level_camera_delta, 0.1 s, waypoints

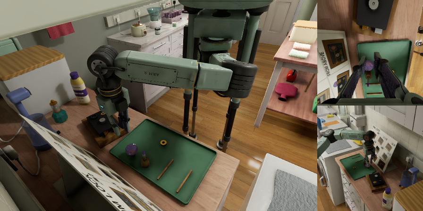R -156 443 455, 0 100 0, 65 1 76, 21. Base. Camera 549, -3 61 79, 100 6 0

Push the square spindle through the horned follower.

R537493461500493500500 B500501500
